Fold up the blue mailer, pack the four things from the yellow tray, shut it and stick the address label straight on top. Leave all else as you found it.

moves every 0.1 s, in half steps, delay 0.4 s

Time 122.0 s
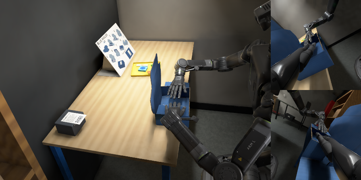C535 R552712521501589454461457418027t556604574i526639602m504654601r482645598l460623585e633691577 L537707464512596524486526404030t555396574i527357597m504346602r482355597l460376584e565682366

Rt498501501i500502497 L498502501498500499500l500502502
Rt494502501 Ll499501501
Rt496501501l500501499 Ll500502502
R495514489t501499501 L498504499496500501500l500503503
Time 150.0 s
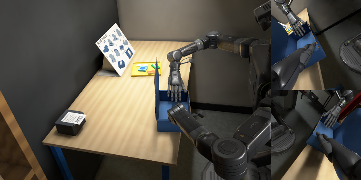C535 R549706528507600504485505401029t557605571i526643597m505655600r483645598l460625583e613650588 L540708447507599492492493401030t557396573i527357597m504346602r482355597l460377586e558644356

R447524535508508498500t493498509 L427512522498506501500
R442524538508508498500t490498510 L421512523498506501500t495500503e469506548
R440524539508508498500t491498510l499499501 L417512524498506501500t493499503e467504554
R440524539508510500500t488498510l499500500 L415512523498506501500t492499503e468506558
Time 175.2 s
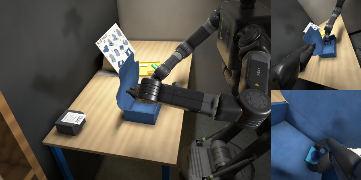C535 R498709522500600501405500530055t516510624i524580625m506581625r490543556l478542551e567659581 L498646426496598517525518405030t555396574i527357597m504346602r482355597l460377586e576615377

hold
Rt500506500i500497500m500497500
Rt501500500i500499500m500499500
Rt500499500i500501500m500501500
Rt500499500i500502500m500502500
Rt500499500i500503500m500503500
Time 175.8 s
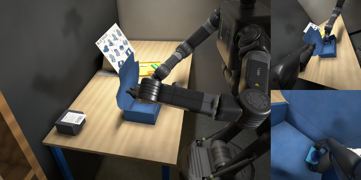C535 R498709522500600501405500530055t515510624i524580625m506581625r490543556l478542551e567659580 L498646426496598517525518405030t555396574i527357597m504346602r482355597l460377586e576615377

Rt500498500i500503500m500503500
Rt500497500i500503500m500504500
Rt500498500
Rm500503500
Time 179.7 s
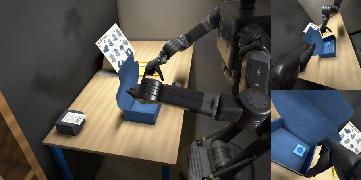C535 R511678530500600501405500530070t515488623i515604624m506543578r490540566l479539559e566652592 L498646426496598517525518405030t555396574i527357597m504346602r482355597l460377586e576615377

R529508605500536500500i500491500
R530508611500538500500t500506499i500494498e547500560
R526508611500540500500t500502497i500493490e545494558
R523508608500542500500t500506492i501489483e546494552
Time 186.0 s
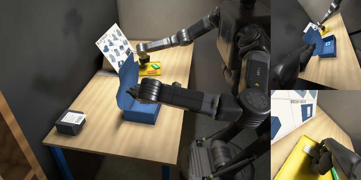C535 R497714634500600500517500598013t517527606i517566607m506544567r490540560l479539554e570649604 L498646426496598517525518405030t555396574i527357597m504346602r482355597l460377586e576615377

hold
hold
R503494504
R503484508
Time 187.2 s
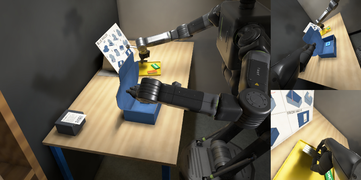C535 R498703634500600500517500599013t517527607i518566608m506544564r490541558l478541552e572642612 L498646426496598517525518405030t555396574i527357597m504346602r482355597l460377586e576615377

R527454407500474500500e511502507
R529450409500474498500e505500503
R530446411500474498500e500498502
R530444411498474498500
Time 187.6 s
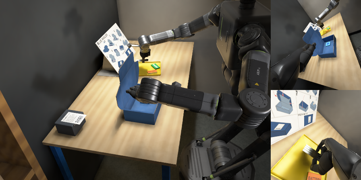C535 R499694618499600500501500600013t517527607i518566608m506544564r490541558l478541552e575642615 L498646426496598517525518405030t555396574i527357597m504346602r482355597l460377586e577615377

R530444411498474500500e482476505
R527444409498472500500e464438515
R526444411500474500500e449414513
R523446410500472498500e443414500
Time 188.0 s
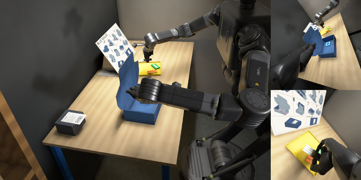C535 R505684599499600500483499598013t517527607i518566608m506544564r490541558l478541552e576642616 L498646426496598517525518405030t555396574i527357597m504346602r482355597l460377586e576615377

R519452406500472498500e443430484
R510458404498470498500e441442466
R496470400498468498500e439444456
R485480397498468498500e439454444
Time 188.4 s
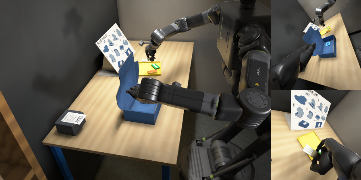C535 R511673580499600500464499593013t517527607i518566608m506544564r490541558l478541552e570632618 L498646426496598517525518405030t555396574i527357597m504346602r482355597l460377586e576615377

R477492398500468500500e446476435
R471504399500468500500e454494430
R469512399498470500500e462506429
R470516403498470500500e468508430
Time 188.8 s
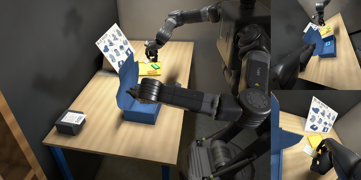C535 R511665559500600500444500583013t517527607i518566608m506544564r490541558l478541552e558618612 L498646426496598517525518405030t555396574i527357597m504346602r482355597l460377586e576615377

R470522403498470500500e471508427
R470528403500470502500e475510425
R470534405500472502500e479512424
R471538407498472502500e486518427
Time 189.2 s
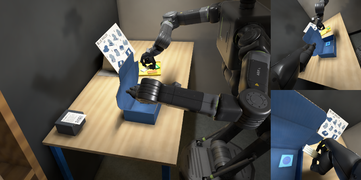C535 R505667537500600500427500568013t517527607i518566608m506544564r490541558l478541552e547616598 L498646426496598517525518405030t555396574i527357597m504346602r482355597l460377586e576615377

R471540411498474500500e490518427
R473544411498474500500e493518424
R471548413498476502500e499520421
R474548419498476502500e505530424
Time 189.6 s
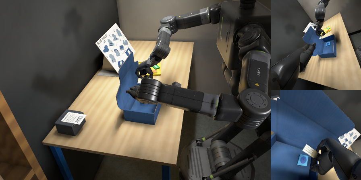C535 R499673519500600501415500553013t517527607i518566608m506544564r490541558l478541552e542618582 L498646426496598517525518405030t555396574i527357597m504346602r482355597l460377586e577615377

R485530450e507524451
R496510484e506516483
Re502504500
hold
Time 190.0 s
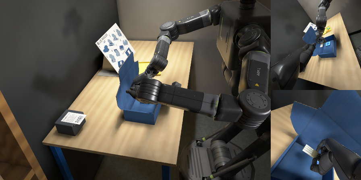C535 R492683498501600500406500535013t517527607i518566608m506544564r490541558l478541552e540621566 L498646426496598517525518405030t555396574i527357597m504346602r482355597l460377586e576615377

hold
R500540502e517542492
R502582500500498500500
R504598501e533570479
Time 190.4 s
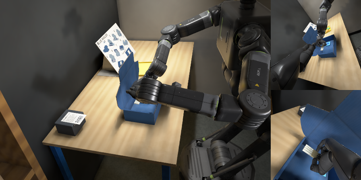C535 R490686493500600500405500531013t517527607i518566608m506544564r490541558l478541552e541625560 L498646426496598517525518405030t555396574i527357597m504346602r482355597l460377586e576615377

R502584502t501502499r500501500e529558478
R505570503
R505558503
R502540502
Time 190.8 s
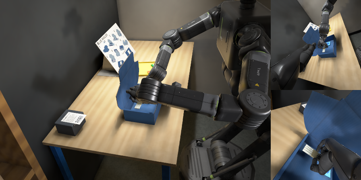C535 R490695493501600500405501530013t517527607i518566608m506544564r490541558l478541552e544631559 L498646426496598517525518405030t555396574i527357597m504346602r482355597l460377586e576615377

R502528500
R502514502
hold
hold
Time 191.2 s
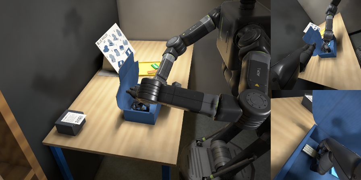C535 R490710493501600500405501530014t518526607i518566608m506544564r490542558l478541552e549641555 L498646426496598517525518405030t555396574i527357597m504346602r482355597l460377586e576615377

Rt500501499i500498499
Rt499500500i500499500
Rt500499500i500501500
Rt500498500i500502500
Rt500497500i500503500
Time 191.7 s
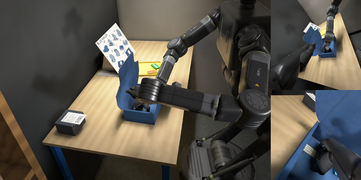C535 R490714493500600500405500530014t518526607i518566608m506544564r490542558l478541552e550642554 L498646426496598517525518405030t555396574i527357597m504346602r482355597l460377586e576615377

Rt500497500i500503500
Rt499496500i499506500m500499504r500499502l500499502
Rt499498500i499506500m500500506r500497503l501498503
Ri499505500m500500506r500499506l501498503
Ri499503500m500500505r500500505l501498503
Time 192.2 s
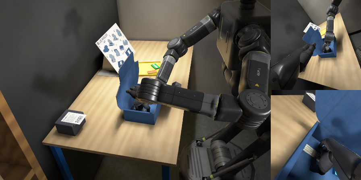C535 R490714493500600500405500530017t518524607i518568608m506544564r490542558l478541552e550642554 L498646426496598517525518405030t555396574i527357597m504346602r482355597l460377586e576615377

Rt499500500m500500504l500500502
Ri499500501r500500502l500500502
Rt500502499i500499500m500500501l500501503
Rt500505498i500496499m500500497r500500499l500501500
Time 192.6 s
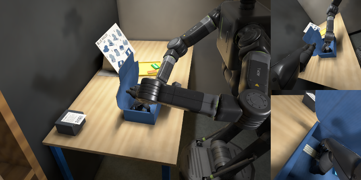C535 R490714493500600500405500530023t517521607i517574607m506544570r490540561l479539555e550642554 L498646426496598517525518405030t555396574i527357597m504346602r482355597l460377586e576615377

Rt500504499r500500497l501501498
Rm500500497
Rt500497501i500501501m500500503r500500502l500500502
R502494502r500500502l500500502
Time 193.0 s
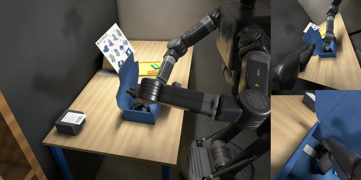C535 R490714493500600500405500530023t517521607i516574607m506544574r490540565l479539558e550642554 L498646426496598517525518405030t555396574i527357597m504346602r482355597l460377586e576615377

R502470502m500500503r499500502
R502440502r499500502l500499501
R504414501e479464521
R513400504r500500501e475458526
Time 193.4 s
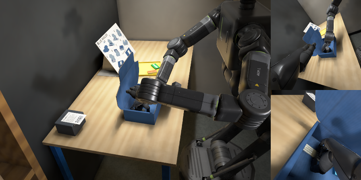C535 R490715493500600500405500530017t517525606i517571606m506544571r491540563l479540556e550642554 L498646426496598517525518405030t555396574i527357597m504346602r482355597l460377586e576615377

R524398515e479460535
R540404525e484468547
R553420547e491476562
R559442558e500486569
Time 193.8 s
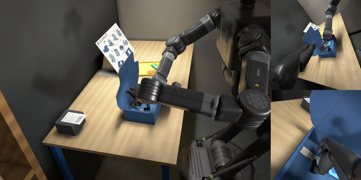C535 R491704493500600500405500530021t517522606i517572607m506544574r490540566l479539559e548639557 L498646426496598517525518405030t555396574i527357597m504346602r482355597l460377586e576615377

R541466545
hold
hold
hold
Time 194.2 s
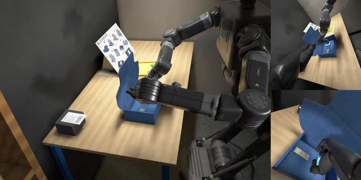C535 R498685498499600499405500530021t517522606i517572607m506544574r490540566l479539559e544632568 L498647426496598517525518405030t555396574i527357597m504346602r482355597l460377586e576615377

hold
Rt500499501i500501502m500500501
R505498503t501495509i500508511m499501510
Rt503484516i501521516m498513533
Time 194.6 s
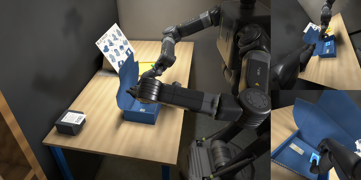C535 R503681504500600500405500530021t517522606i517572607m506544574r490540566l479539559e545631574 L498646426496598517525518405030t555396574i527357597m504346602r482355597l460377586e576615377

Rt499474515i505530512m499543547
Rt497475507i506520505m501557536
Rt499483501i505506501m502548515
Rt499493499i503501500
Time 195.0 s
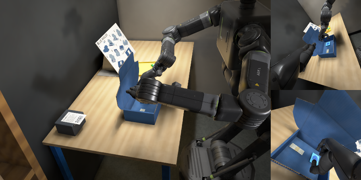C535 R503681504500600500405500530024t517520609i517575612m506544577r490540566l479539559e545631574 L498646426496598517525518405030t555396574i527357597m504346602r482355597l460377586e576615377

Rt499497499i501502499
hold
hold
R505498509t500501501i500498501
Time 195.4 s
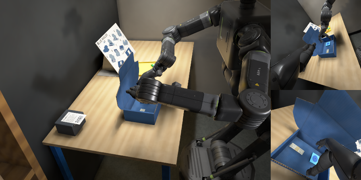C535 R503681504500600500405500530095t516491624i522604625m506598626r490540566l479539559e545631574 L498646426496598517525518405030t555396574i527357597m504346602r482355597l460377586e576615377

R528498538500494500500t500511501i500490501m500494499
R551500574500486500500t500516501i500484501m500489499
R562500594500482500500t500512501m500488500e532496609
R561502600500482500500t500507501i500489500m500487501e540488613
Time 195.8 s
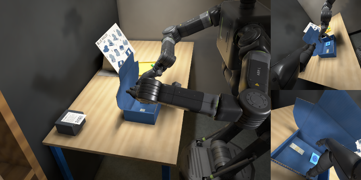C535 R503681504500600500405500530096t515488623i523605624m506606626r490540566l479539559e545631574 L498646426496598517525518405030t555396574i527357597m504346602r482355597l460377586e576615377

R555502601500482500500i500495500m500487500e550484612
R549500600500482498500t500502498i500495500m500490500e562480610
R545502601500482498500t500506499i500496500e572474609
R542502607500482500500t500498500i500499500m500499500e586466609
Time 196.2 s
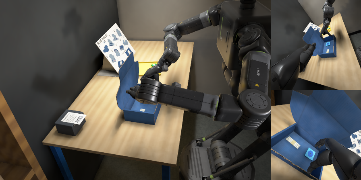C535 R511681516500600500402500522076t515502626i523590625m506596625r490540566l479539559e549631590 L498646426496598517525518405030t555396574i527357597m504346602r482355597l460377586e576615377

R540502607500480500500t500503500i500495500m500496499r500500498l500501499e595458602
R536500608500480500500t500504500i500499500m500499500r500500499l500501500
R527500607500482498500t500503499r500500501
R518502611500482498500t500503500r500500501l501500501
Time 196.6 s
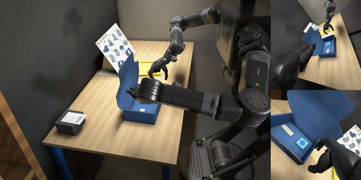C535 R521682537500600500400500509061t515507625i523583625m506582625r490540566l479539559e562627613 L498646426496598517525518405030t555396574i527357597m504346602r482355597l460377586e576615377

R504502613500480500500t500503500i500499500m500499500l501500500
R492500612500482500500t500502500i500501500m500501500
R481500610500482500500
R477502610500482500500
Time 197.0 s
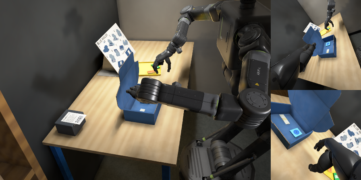C535 R529682560500600500400500495056t515510625i523581625m506581625r490540566l478540559e584618633 L498646426496598517525518405030t555396574i527357597m504346602r482355597l460377586e576615377

R475502609500482500500
R473500611500482500500
R475500611500482500500
R480502612500482500500
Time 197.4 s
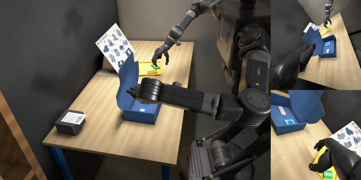C535 R528683580501600500401501483054t515512624i523581625m506581625r490540566l479539559e603608641 L498646426496598517525518405030t555396574i527357597m504346602r482355597l460377586e576615377

R489502609500482500500
R497500604500482502500
R501498563500488502500
R501498524
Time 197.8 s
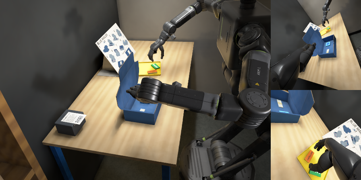C535 R522683606501600500405501469055t515512624i523582625m506582625r490540566l479540559e611604643 L498646426496598517525518405030t555396574i527357597m504346602r482355597l460377586e576615377

hold
hold
hold
hold
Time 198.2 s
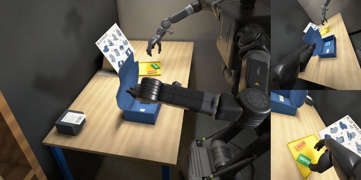C535 R521684626500600499409500459055t515512624i523582625m506582625r490540566l479540559e612604643 L498646426496598517525518405030t555396574i527357597m504346602r482355597l460377586e576615377

hold
R500500498
hold
R500500498
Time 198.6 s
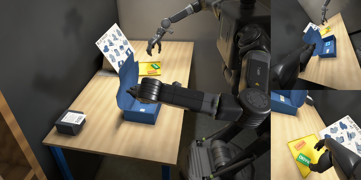C535 R521684626500600500409500458055t515512624i523582625m506582625r490540566l479540559e612604643 L498646426496598517525518405030t555396574i527357597m504346602r482355597l460377586e576615377

hold
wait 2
R500540500t500503500i500499500m500499500e484506498
R498580498500502500500t500507500i500497500m500497500r500500498l500500498e467516495
R498590498t500501500i500499500m500499500r501500500l500499500
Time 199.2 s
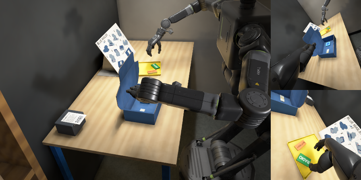C535 R521684626500600500409500458055t515512624i523582625m506582625r490540566l479540559e612604643 L498646426496598517525518405030t555396574i527357597m504346602r482355597l460377586e576615377

R498578500t500498500r500500501
R500564500r500500501l500500501
R502548500
R502536500
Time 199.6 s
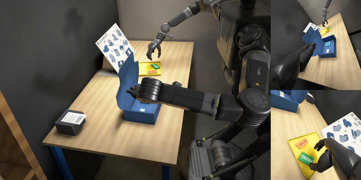C535 R520694626500600500409500459049t515516624i523580625m506580625r490540565l479539558e608606643 L498646426496598517525518405030t555396574i527357597m504346602r482355597l460377586e576615377

R502526500
R502514500
hold
hold
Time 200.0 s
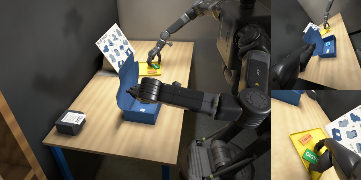C535 R520706626500600500409500459053t515513624i523581625m506581625r490540566l479539559e603612641 L498646426496598517525518405030t555396574i527357597m504346602r482355597l460377586e576615377

Ri501500500m500501500
hold
Rt500505500i500495500m500495500
Rm500495500
Ri500495500
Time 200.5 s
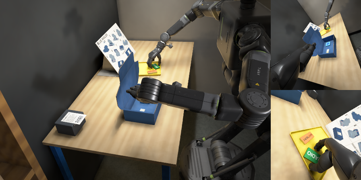C535 R520710626500600500409500459053t515513624i524581625m506580625r490540566l479539559e602614640 L498646426496598517525518405030t555396574i527357597m504346602r482355597l460377586e576615377

Rt500505500i500495500m500496500
Ri500495500m500496500
Rt500505500i500495500m500496500
Rt500505500i500495500m500496500
Rt500505500i500495500m500496500
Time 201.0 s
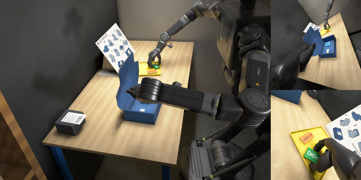C535 R520709626500600500409500459046t515515624i524577625m506575625r490540566l479539559e602614640 L498646426496598517525518405030t555396574i527357597m504346602r482355597l460377586e576615377

Rt500506500i500495500m500496500
Rt500501500i500494500m500501500
R502504500t500503500i500499500m500499500
Rt500508499i499497499m500497499r500500499l500500499
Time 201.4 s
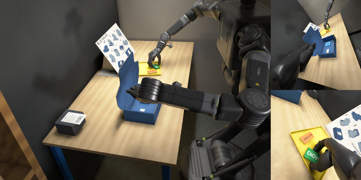C535 R520709626500600500409500459039t515517625i524571625m506571625r490540566l479539559e602614640 L498646426496598517525518405030t555396574i527357597m504346602r482355597l460377586e576615377

Rt501514498i499496499m500495499r500500497l501500497
R502504500t501515497i499495498m500495498
Ri499494498m500494498r500500497l501501497
Ri499493499r500500497
Rt501514498r500500497l500500498
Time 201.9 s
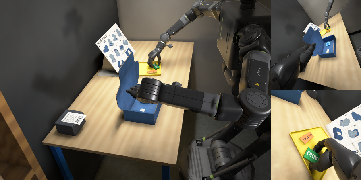C535 R520709626500600500409500459037t515517625i524569626m506569625r490540566l478539559e602614640 L498646426496598517525518405030t555396574i527357597m504346602r482355597l460377586e576615377

Rr500500497l500500498
hold
R502502500r500501497l500501498
R502496500
